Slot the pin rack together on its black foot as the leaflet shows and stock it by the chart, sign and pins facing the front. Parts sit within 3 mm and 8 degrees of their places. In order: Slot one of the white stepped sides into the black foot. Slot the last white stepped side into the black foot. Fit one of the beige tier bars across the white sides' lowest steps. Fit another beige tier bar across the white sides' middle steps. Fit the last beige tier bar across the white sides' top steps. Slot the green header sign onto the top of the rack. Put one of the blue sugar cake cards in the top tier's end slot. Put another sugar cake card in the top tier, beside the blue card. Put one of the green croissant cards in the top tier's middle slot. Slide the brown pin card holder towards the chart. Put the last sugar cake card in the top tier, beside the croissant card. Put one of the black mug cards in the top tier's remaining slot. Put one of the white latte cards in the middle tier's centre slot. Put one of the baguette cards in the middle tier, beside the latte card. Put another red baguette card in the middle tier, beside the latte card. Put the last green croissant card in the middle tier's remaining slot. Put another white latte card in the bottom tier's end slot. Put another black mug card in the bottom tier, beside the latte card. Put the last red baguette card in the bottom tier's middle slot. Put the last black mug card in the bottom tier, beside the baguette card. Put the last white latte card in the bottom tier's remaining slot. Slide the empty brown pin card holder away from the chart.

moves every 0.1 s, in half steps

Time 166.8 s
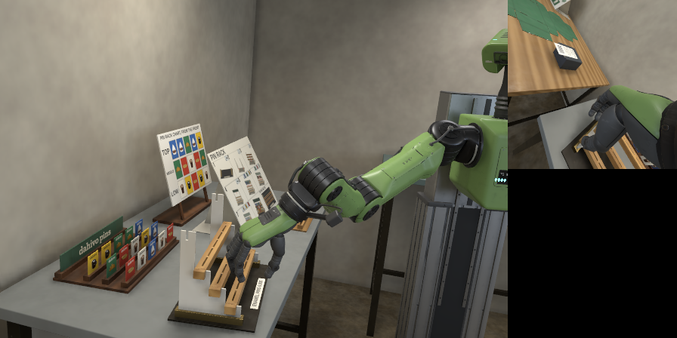C513 R510599450492599515405497468041t515520624i522575626m504575625r488576621e570577513

R559498413486476499500
R563498414486476499500
R566498417487478500500
R569498420487478500500
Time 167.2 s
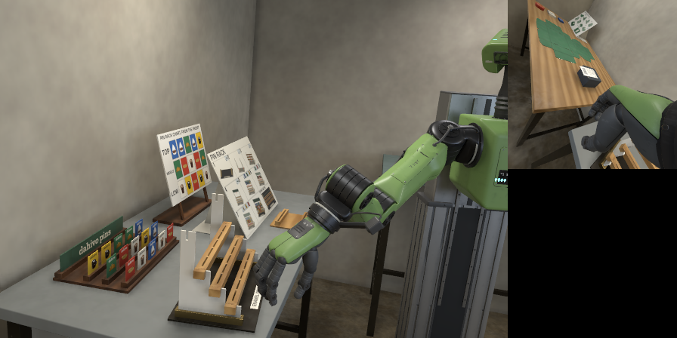C513 R523599431491600503412493452041t515520624i522575626m504575625r488576621e577579506

R569496422487478500500
R562496434488480498500
R551498448490486500500
R530498470494492501500
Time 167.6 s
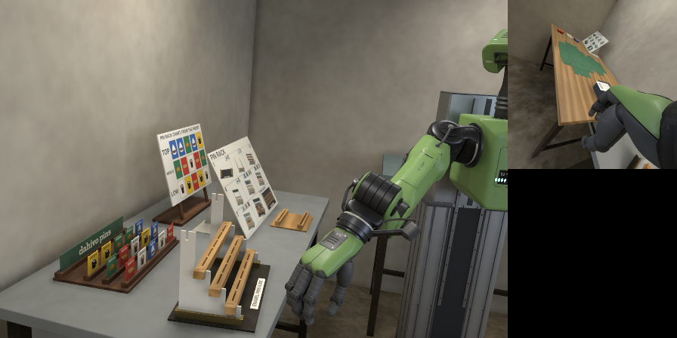C513 R536598418491599494419489442041t515520624i522575626m504575625r488576621e583581500

hold
R498498499
hold
R501500498500500500500t500507500i499493499m500493500r500492500
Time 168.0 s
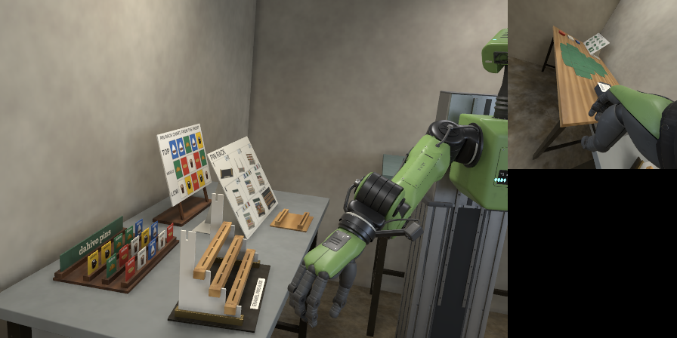C513 R536598418491599494420489442040t515520624i522575626m504575625r488575621e584581499

Rt500508500i499491499m500491500r500491500
hold
hold
hold
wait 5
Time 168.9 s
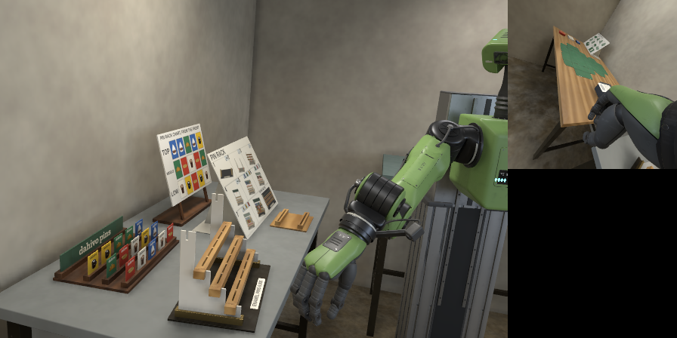C513 R536598418491599494420489441024t515527624i521567625m504566625r488567621e584581499

R499500502 B497500499
B490500493
R500498503 B478500483
B467501471
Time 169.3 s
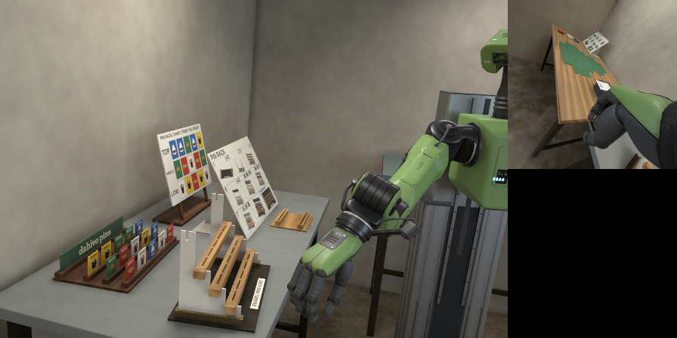C513 R534599423491599495419490443024t515527624i521567625m504566625r488567621e583581505

R498494509 B457502461
B449503456
R500498503 B442503453
B437503450
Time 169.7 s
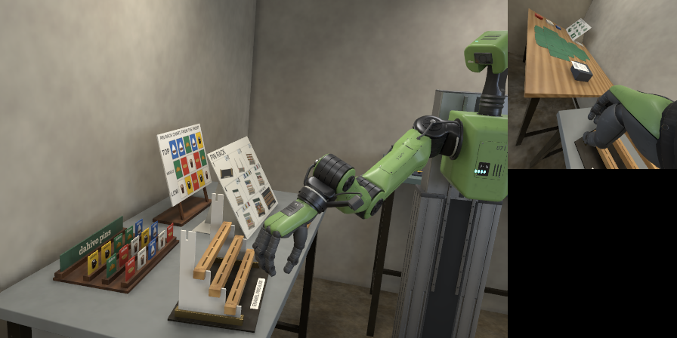C513 R519598464490599496412489453024t515527624i521567625m504566625r488567621e578581539

B434504449
B434504448
B436504451
R501500498500500500500 B440503455
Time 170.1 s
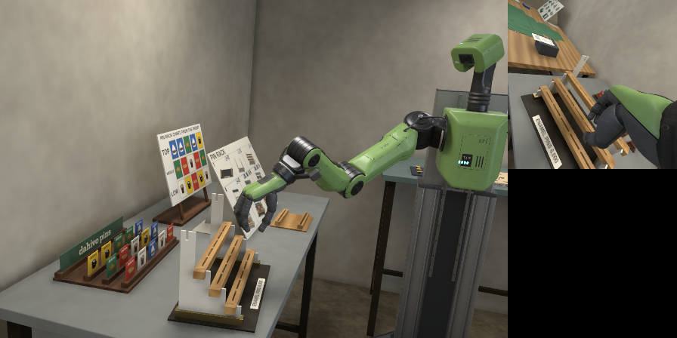C513 R507598519490599497406489467024t515527624i521567625m504566625r488567621e577581583

B446503460
B454503465
B463502473
R501502496 B473501483
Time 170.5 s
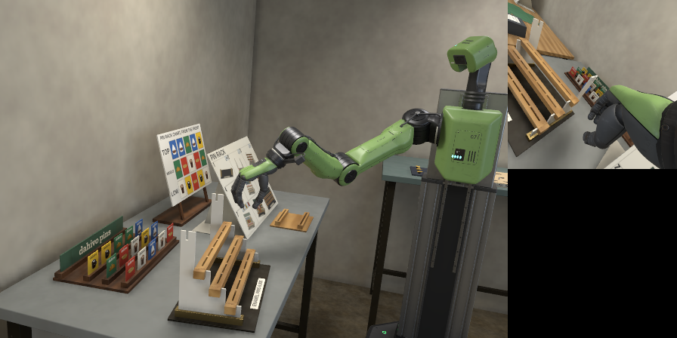C513 R504598560489599498403489478024t515527624i521566625m504566625r488567621e580581615

R502502492 B484501491
B496501496
B505501497
B514501494
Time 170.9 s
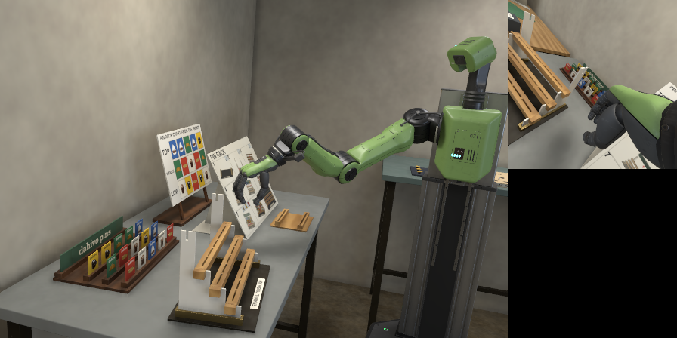C513 R504598565489599498403489479024t515527624i521566625m504566625r488567621e581581619

B521501489
B529501484
B536500480
B542500477
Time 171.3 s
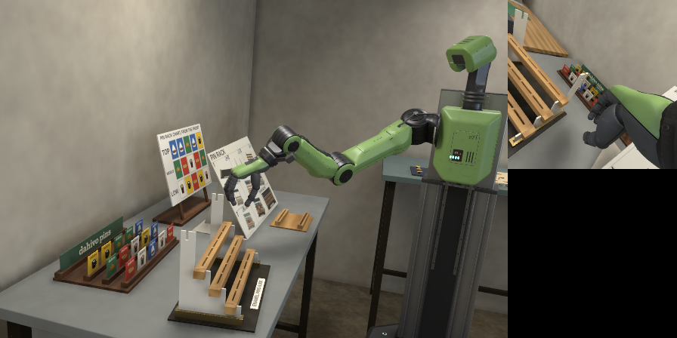C513 R496598560489599498402489482024t515527624i521566625m504566625r488567621e575581613

B548499476
B554499473
R498500500 B559499472
B562498470
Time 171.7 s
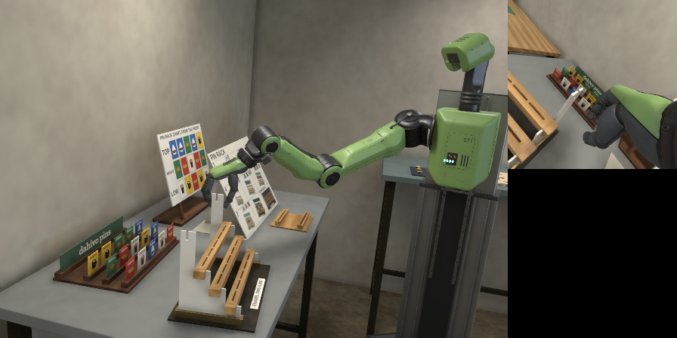C513 R480598554489599499401489489024t515527624i521566625m504566625r488567621e562581601

B566498468
R500500502 B569498468
B571498468
B572497467
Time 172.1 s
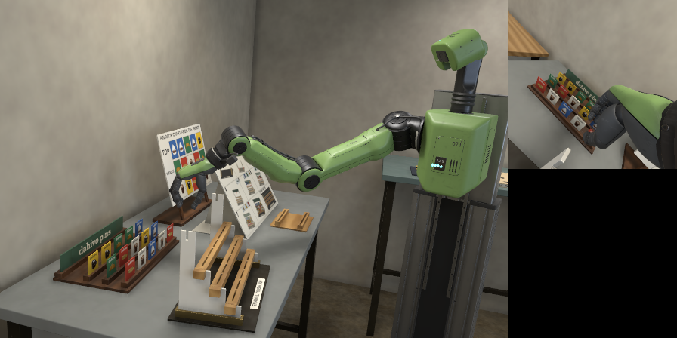C513 R458598548489599500401489498024t515527624i521566625m504566625r488567621e544581587

B571497468
B570497470
B569497472
B567498473
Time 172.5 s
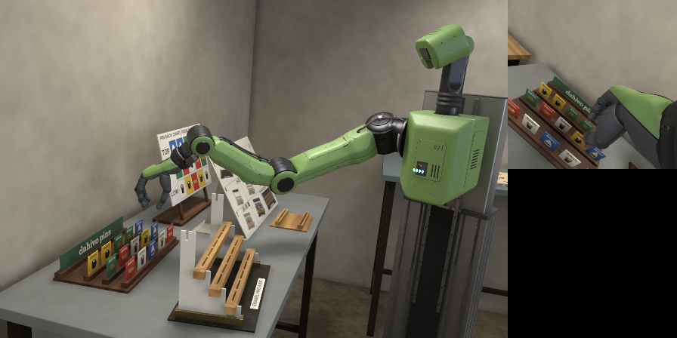C513 R435598545489599501401489508024t515527624i521566625m504566625r488567621e524581575

B563498475
B559498476
B554498478
B549498481
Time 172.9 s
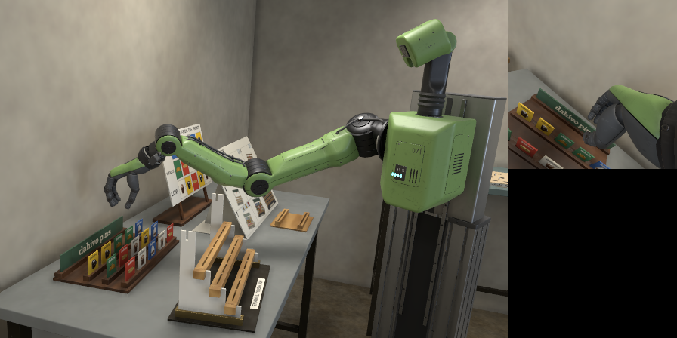C513 R415598542490599502402489515024t515527624i521566625m504566625r488567621e506581566

B543499484
R502498498 B536499487
B529499489
B521499491
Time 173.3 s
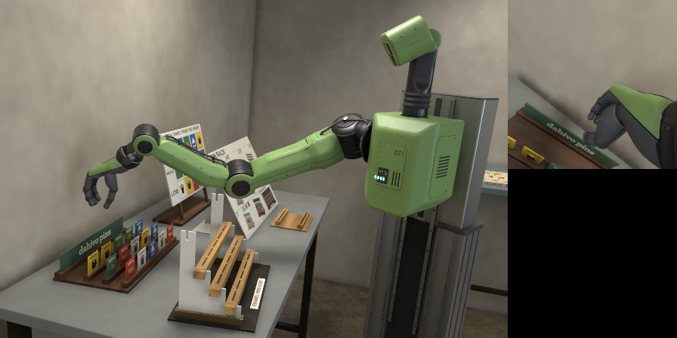C513 R402598541490599503403490520024t515527624i521566625m504566625r488567621e495581561

R502498502 B514499495
hold
hold
hold
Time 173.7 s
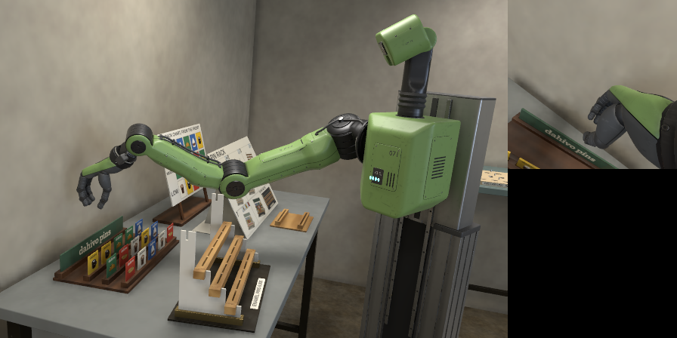C513 R399598540490599503403490520024t515527624i521566625m504566625r488567621e492581559

hold
hold
hold
hold
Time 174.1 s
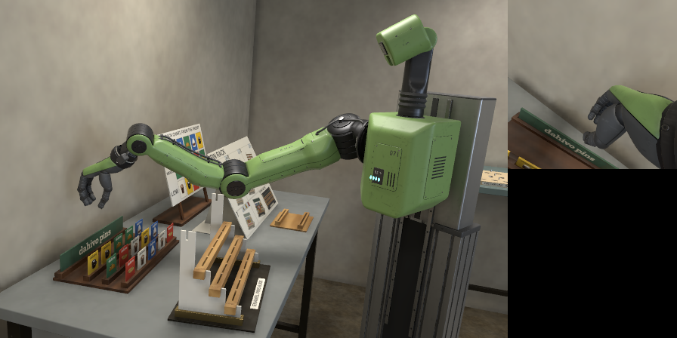C513 R399598540490599503403489521024t515527624i521566625m504566625r488567621e492581559

R498522502 B500500500
R496548503
R494566503
R495570505500502498500
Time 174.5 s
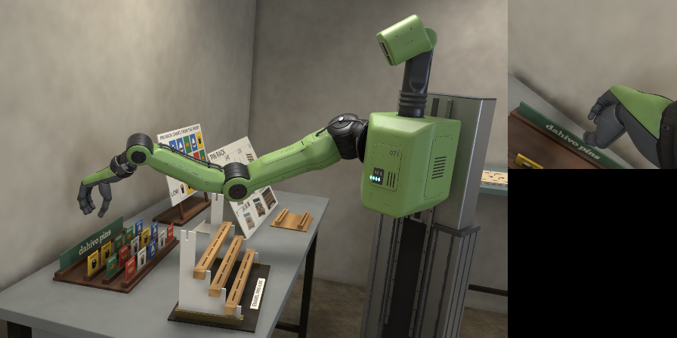C513 R399607541490599503403490521024t515528624i521566625m504566625r488567621e494584560

R499570504
R501568504
R502558502
R502542502
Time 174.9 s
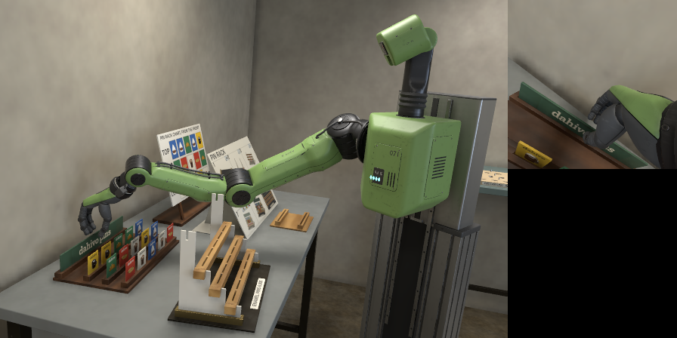C513 R399621542491600502403491521024t515528624i521566625m504566625r488567621e496588560

R500522500500500500500
R500506500
hold
hold
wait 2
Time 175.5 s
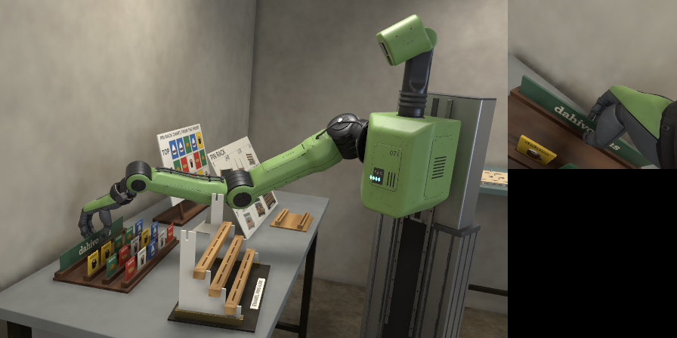C513 R399624542491600502403491521024t515528624i521566625m504566625r488567621e497589560

Rt500514499i501492500m500491500r500491500
hold
Rt501510500i500492500m500492500
Ri499492499
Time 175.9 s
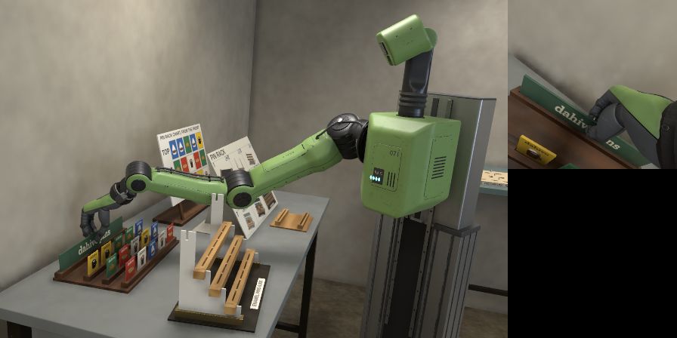C513 R399624542491600502403491521003t515540624i521559625m504558626r488558621e497589561

Rt500502500i499495500
Rt500503499i500496500m500497499
Rt501505499i500495500m500499500
Rt501507498m500499499
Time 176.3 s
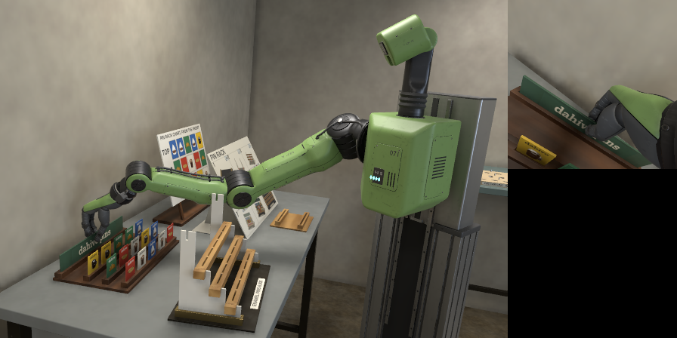C513 R399624542491600502403491521001t515540624i521555626m504556626r488558621e497589561

Rt501508498i500494499m499499499
Rt501509497i500495498m499498499
Rt501510497i500501500m500497499
hold
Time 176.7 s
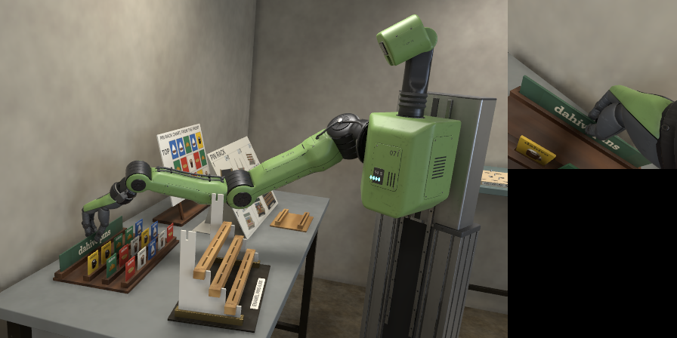C513 R399624542491600502403491521000t515541624i522556627m503556626r488558621e497589561

R500500500
R500490498t500499499i500500499m501498499
R500478498i500501500m501497499r499498500
R500468500t500499499m501496498
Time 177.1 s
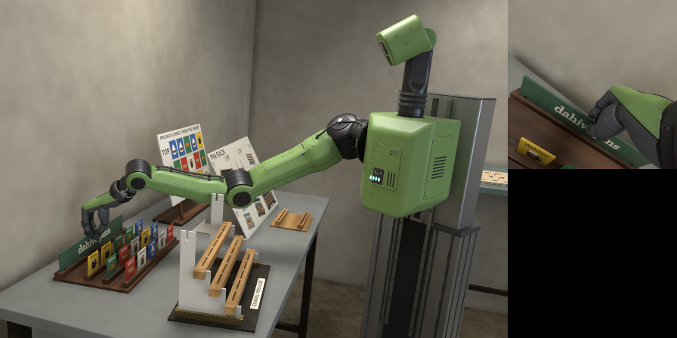C513 R399622542491600502403491521002t515540624i521557627m504556626r487558621e496588560

R502460500t500501499m501496498r500499500
R510438497502500500500t500504499m500496498r500501500
R519416491502500498500t500507500
R525406488501500496500
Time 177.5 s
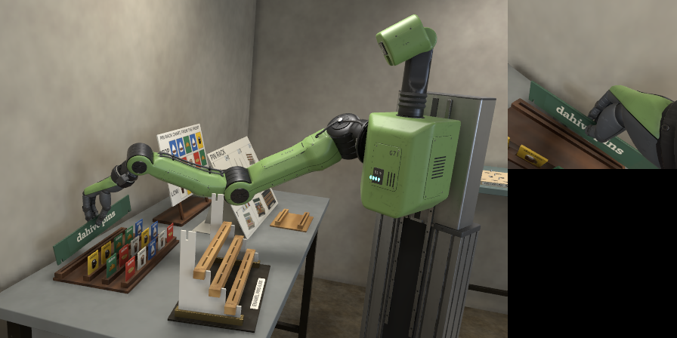C513 R401609541491600503403491522001t516540624i521559627m505554625r487557622e495585561

R529406490
R529404492t499501499i500499500m499503502
R529406492t499501497i500501500m499505502
R529406492498500500500t498501496m498505502
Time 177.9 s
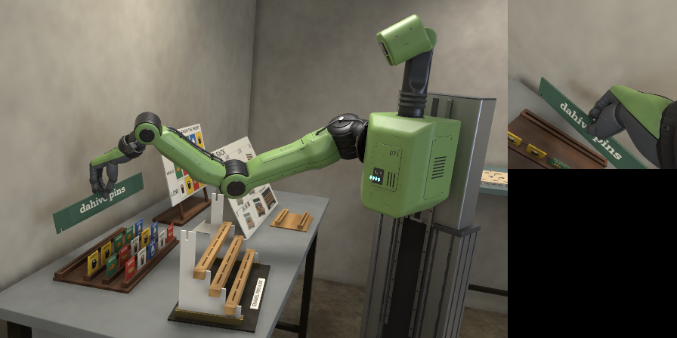C513 R407589539493600503403492521002t516541624i522560628m504557626r487558622e492580559

R529408494496500503500t499501496i500501500m500501500
R527422494498498502500t500499500m501498499
R522440497498498500500t501499503m501497499
R512466498
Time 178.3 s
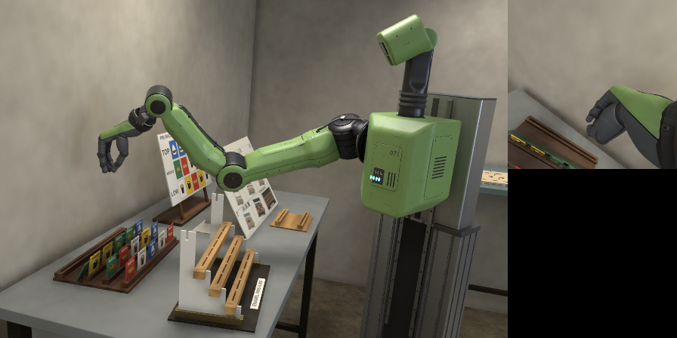C513 R413572538491600501403491521003t515541622i522561628m504557626r487558622e490575558

hold
R500500500500500500500
hold
hold
R500486500
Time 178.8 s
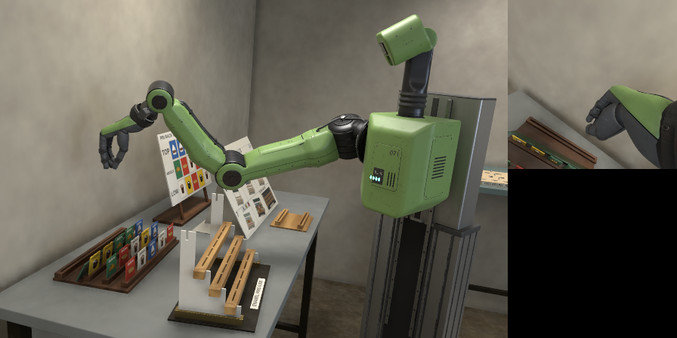C513 R413570538491600501403491521002t515541624i522561628m504556626r487558622e490574558

R500466500498498500500
R500454500496498501500
R502454500496498501500
R502468500498498500500
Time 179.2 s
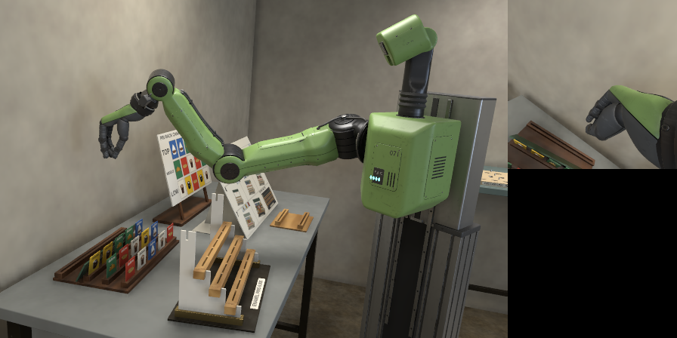C513 R413562538490600499402491520002t515541624i522561628m504556626r487558622e488568556

hold
R500498500
hold
Rt500495501i500506500m500505500r501504500
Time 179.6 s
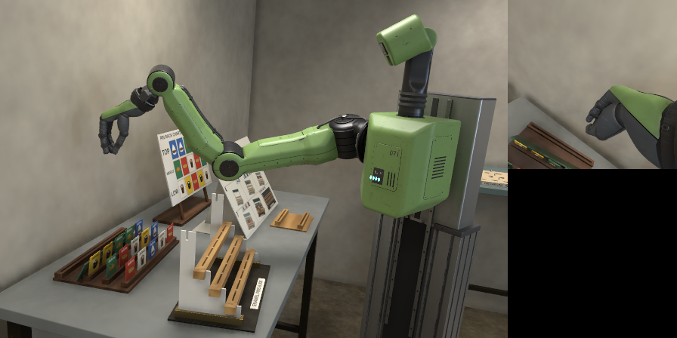C513 R413560538491600498402491519003t515541624i522562628m504556626r487558622e488567556

Rt500486500i499508500m500508499r501509500
Ri500508500m500509500r500508500
Rt500492500i500503499
Ri500499498
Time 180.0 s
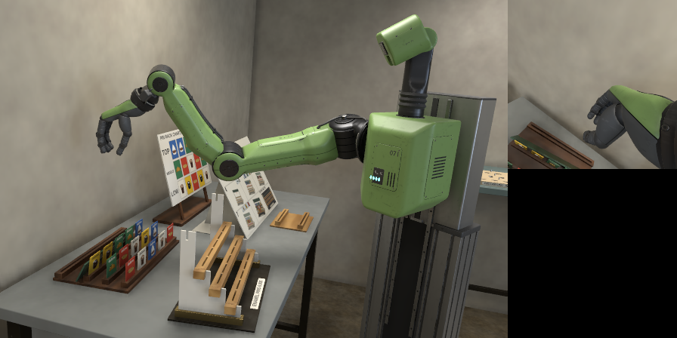C513 R413560538491600498402491519024t515528624i521569627m504566626r487567622e488567556

Ri500497498
hold
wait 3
B500500502
B500500510
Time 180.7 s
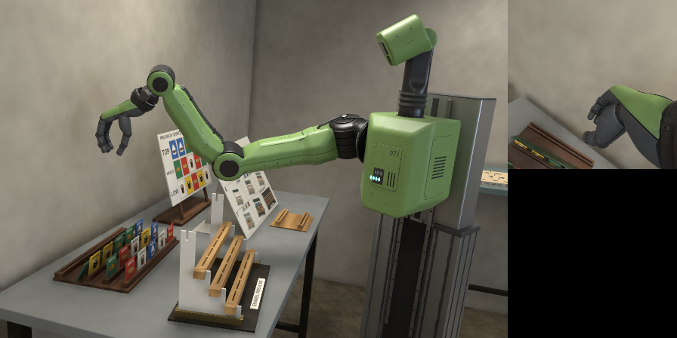C513 R413560537491600498402491519023t515528624i521566625m504566626r487567622e488567556

B500500523
R499500496 B500500538
R501500494 B500500551
B500500561
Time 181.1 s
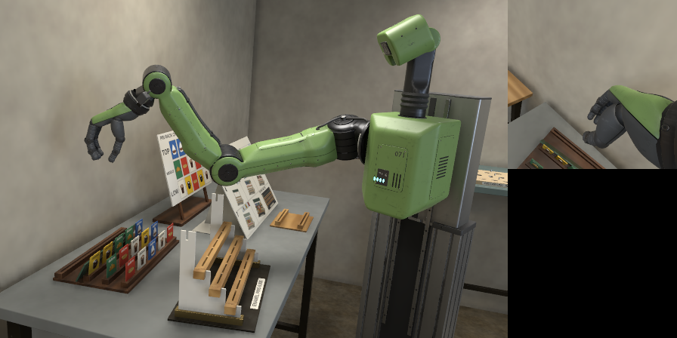C513 R415560512491600497401491506023t515528624i521566625m504566626r487567622e487567543

R502500498 B500500568
B500500572
R500500498 B500500573
B500500571
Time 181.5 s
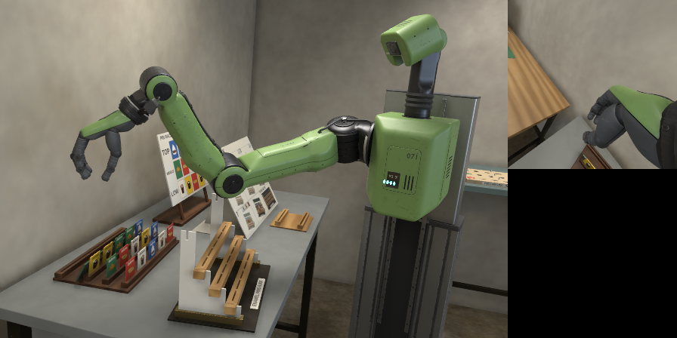C513 R425560470492600495402491484023t515528624i521566625m504566626r487567622e489567516

R502500498500500500500 B500500565
R502498500 B500500557
R499498502 B500500546
B500500533
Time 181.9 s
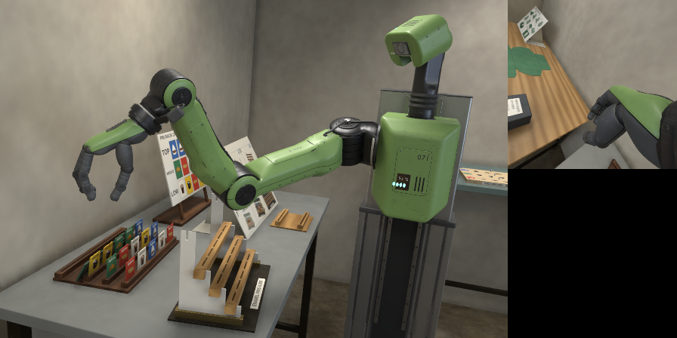C513 R439560442493600494405491469023t515528624i521566625m504566626r487567622e495567495

B500500518
R499498504 B498500502
B489500484
R499498504 B476501465
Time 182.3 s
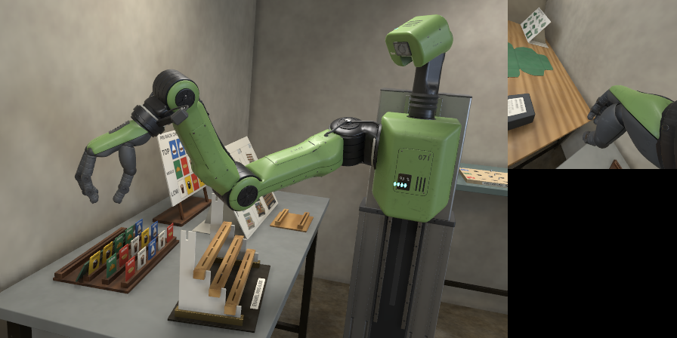C513 R439561445493600495405491470023t515528624i521566625m504566626r487567622e496567495

R500496511 B464502449
B457502440
R502494507 B454503438
R503498497500500500500 B457502441
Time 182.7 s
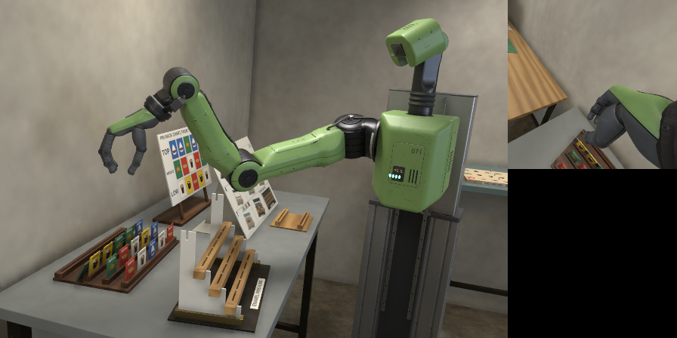C513 R433560497492600496401491488023t515528624i521566625m504566626r487567622e497567532

B466502454
B477501470
R497504492 B490500487
R499504490
